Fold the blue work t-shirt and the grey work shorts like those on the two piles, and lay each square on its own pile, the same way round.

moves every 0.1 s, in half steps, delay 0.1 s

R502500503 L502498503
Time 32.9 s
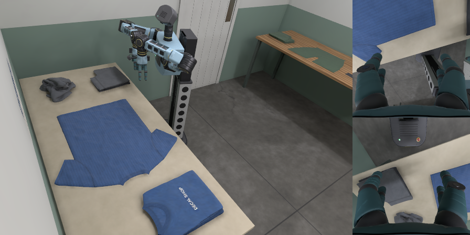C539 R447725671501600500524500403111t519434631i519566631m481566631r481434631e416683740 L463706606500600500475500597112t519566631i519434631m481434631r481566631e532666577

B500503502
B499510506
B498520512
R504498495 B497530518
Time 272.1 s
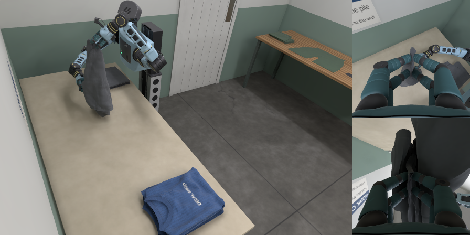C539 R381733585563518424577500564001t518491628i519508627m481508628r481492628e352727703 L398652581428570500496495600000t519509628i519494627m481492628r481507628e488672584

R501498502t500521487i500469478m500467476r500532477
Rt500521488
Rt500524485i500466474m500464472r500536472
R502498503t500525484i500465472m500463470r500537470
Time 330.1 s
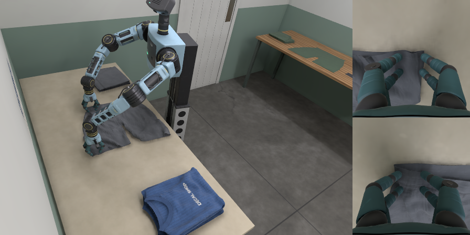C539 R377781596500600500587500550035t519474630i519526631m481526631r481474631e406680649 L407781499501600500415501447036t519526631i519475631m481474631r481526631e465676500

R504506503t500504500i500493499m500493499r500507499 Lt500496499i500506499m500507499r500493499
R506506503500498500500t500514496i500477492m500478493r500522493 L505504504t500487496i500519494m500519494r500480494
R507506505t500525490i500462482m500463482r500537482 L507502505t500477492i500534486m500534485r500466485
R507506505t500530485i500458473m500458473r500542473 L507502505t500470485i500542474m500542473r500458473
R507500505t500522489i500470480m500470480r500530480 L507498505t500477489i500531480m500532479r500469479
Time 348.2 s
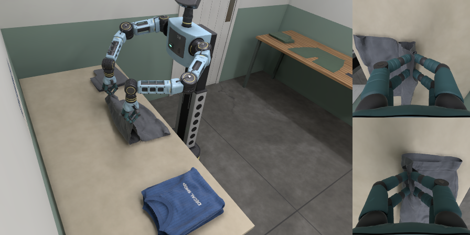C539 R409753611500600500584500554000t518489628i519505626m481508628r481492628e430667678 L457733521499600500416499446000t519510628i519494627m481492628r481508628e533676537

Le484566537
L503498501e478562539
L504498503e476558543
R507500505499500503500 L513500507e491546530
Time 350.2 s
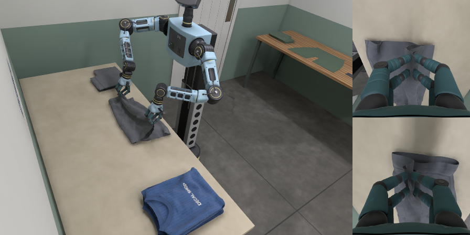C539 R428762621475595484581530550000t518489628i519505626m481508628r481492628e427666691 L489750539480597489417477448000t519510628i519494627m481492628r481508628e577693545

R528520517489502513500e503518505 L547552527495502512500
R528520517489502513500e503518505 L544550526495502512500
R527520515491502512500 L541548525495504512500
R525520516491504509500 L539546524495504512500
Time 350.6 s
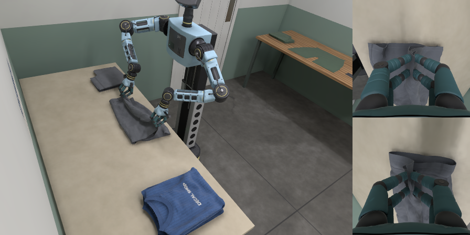C539 R432765623468592479579539548000t518489628i519505626m481508628r481492628e427669692 L496758542474596486418471450000t519510628i519494627m481492628r481508628e585690547

R524518514491504509500 L536544524495504512500
R524520514493504508500 L535542522495504512500
R524520514493502508500 L532542521493504513500e534496520
R521520513493502508500 L531542519493504513500e531502524
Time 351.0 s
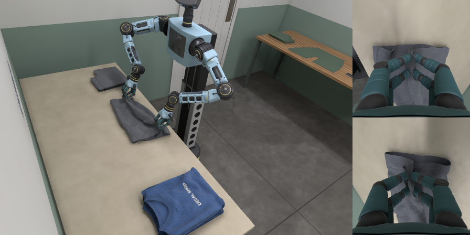C539 R435768625463590476578544545000t518489628i519505626m481508628r481492628e428672692 L501764545468594485419465453000t519511628i519494627m481492628r481508628e590688548

R521518513492502507500 L529540518493504513500e528506526
R517516511492502507500 L525536516495502512500
R514514508494502506500 L518528513496502509500
R510510506 L513518507
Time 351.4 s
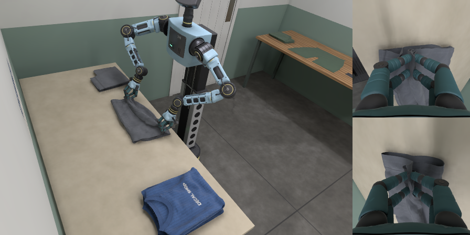C539 R438772627459587473577549542000t518489628i519505626m481508628r481492628e430677693 L505772548461590482421457455000t519511628i519494627m481492628r481508628e595688552

hold
Rr500537470
hold
hold
hold
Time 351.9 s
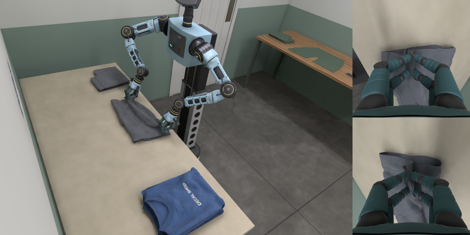C539 R439772627458587473576550541000t518489628i519505626m481508628r481491628e430678693 L506773548460590482422456456000t519511628i519494627m481492628r481508628e596689553

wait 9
Rt500524486i500470478m500467476r500534474 Lt500476486i500531477m500534474r500466474
Rt500513495i500484492m500481490r500520489 Lt500487494i500517491m500520489r500480489
R499498503503500496500t500497501i500506502m500504501r500497500 L501498502501500497500t500503501i500494502m500497500r500503500
R499498503506500490500t500491503i500514505m500512504r500489503 L498498501504500491500t500509503i500486504m500488503r500511503
R498498501511500483500t500488502i500519504m500516503r500484503 L498498501509500483500t500513503i500482504m500484503r500516503
R497500499515500478500t501489501i500516503m500515502 L498498501512500477500i500485503
R496500500518500474500m500509501r500491501 L498500501513500474500t500507500m500491501r500509501
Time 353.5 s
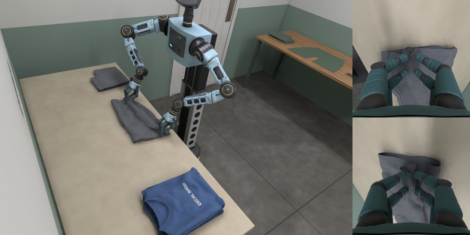C539 R439772627463590476579543543023t518479631i519519631m481519631r481481631e429675692 L506773548465592484420462455024t519521631i519481631m481481631r481519631e593689551

R497500499517500472500t500498500i500503500m500503500r500496500 L496500500513500474500t500503500i500496500m500496500r500504500
R495498498517500472500t500497500i500503500m500503500r500496500 L496500500515502473500t500503500i500496500m500496500r500504500
R496498497517500472500 L495498498515502473500t500502500
R495498498516500475500t500497500i500503500m500503500r500497500 L496498500513502474500t500503500i500497500m500497500r500503500
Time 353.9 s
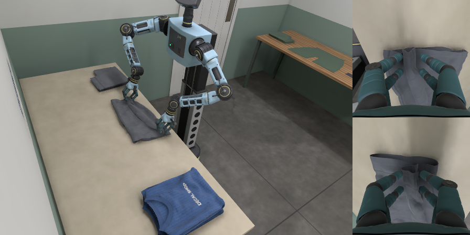C539 R438773627477596485584527546035t519474631i519526631m481526631r481474631e428672690 L505773548479597492415477453035t519526631i519474631m481474631r481526631e588693550

R496500497513500479500 L496498500512500480500
R497500499510500485500 L498500501507500484500
hold
R501498502503500496500
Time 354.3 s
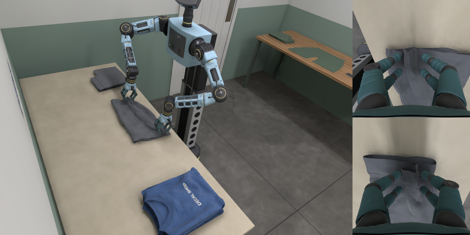C539 R438773626489599493587514548039t519472631i519528631m481528631r481472631e428671688 L505773548490599498413490452040t519528631i519472631m481472631r481528631e583695550

hold
hold
hold
hold
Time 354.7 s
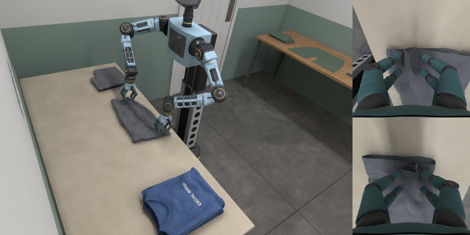C539 R438773626490599493587512548039t519472631i519528631m481528631r481472631e428671688 L505773548491600498413491452040t519528631i519472631m481472631r481528631e583696550

hold
hold
hold
hold
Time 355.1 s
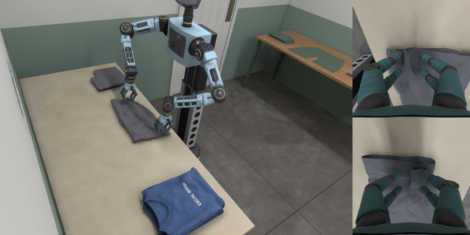C539 R438773626490599493587512548039t519472631i519528631m481528631r481472631e428671688 L505773548491600498413491452040t519528631i519472631m481472631r481528631e583696550

hold
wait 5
R501500502503500496500 L499498503503500496500
R502502503506500490500 L499500503505500493500
R504504503509500483500 L500502504508500486500
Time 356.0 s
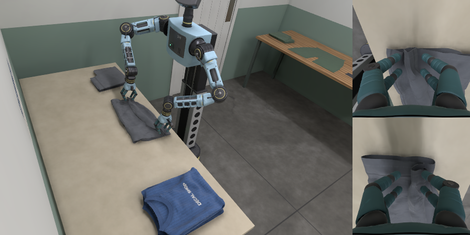C539 R438773626491599495587510548039t519472631i519528631m481528631r481472631e428671688 L505773548493600499413493452040t519528631i519472631m481472631r481528631e582696550

R505504502513500479500 L500504504513500482500
R508504502516500475500 L501502506515500478500
R509504504518500474500 L502502508515500478500
R512504505518500474500 L505502509514502476500
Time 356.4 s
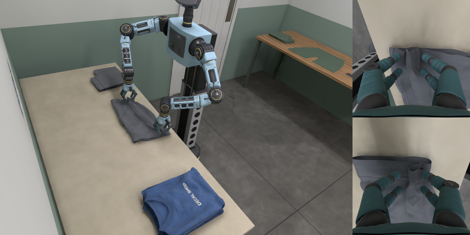C539 R439774627504600503588495548039t519472631i519528631m481528631r481472631e429673686 L505774548503600507413506452040t519528631i519472631m481472631r481528631e577699550

R512502505516500475500 L506502510514502476500
R515500506513500479500 L508500510512500480500
R516500507509500483500 L509500511508500486500
R518498508 L511500512505500493500
